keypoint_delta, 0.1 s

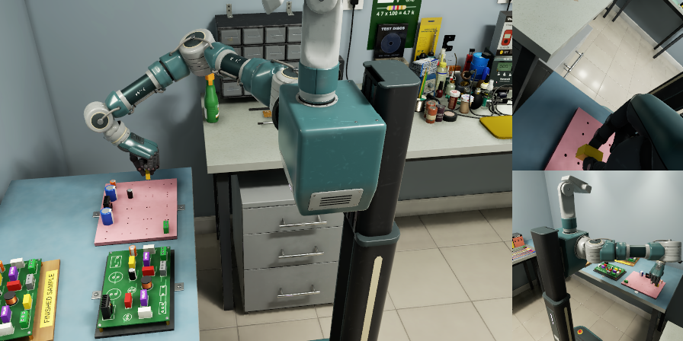R -317 832 1212, -1 100 0, 99 0 14, 0, tips 15 36 124, 17 57 125, 7 44 70, -10 40 62, -21 40 56. Base. Camera 885, 0 56 83, 100 0 0

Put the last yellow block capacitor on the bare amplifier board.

R507477465502500500502499500t502515495i501485494m500500497r500500497l501499499 B500500500
